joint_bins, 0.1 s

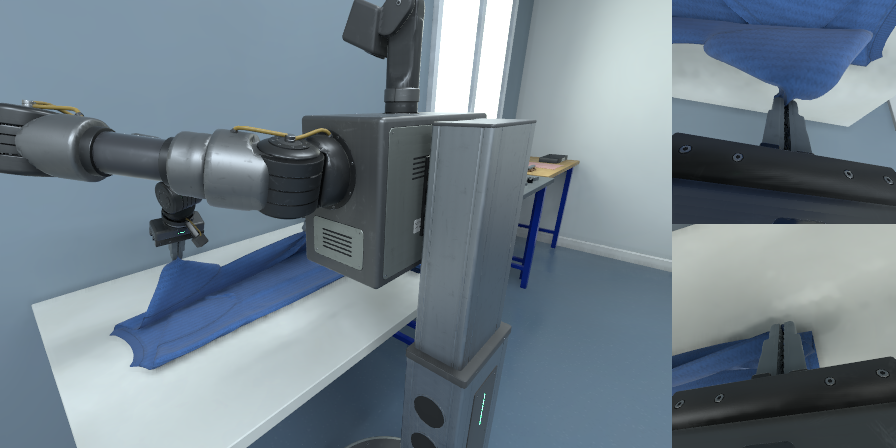R joints 88 32 -105 114 -68 -46 -12, 580 -205 107, 61 0 -79, 0 -100 0, 3. L joints 103 47 -110 129 -68 -29 165, 521 282 174, 51 -4 -86, 7 100 -1, 3. Torso joints 745. Base. Camera -339 569 531, 66 -67 -33, -71 -70 -1

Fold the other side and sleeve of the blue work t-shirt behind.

128 128 129 122 132 131 121 0 128 129 131 121 131 129 120 0 128 128 128 128
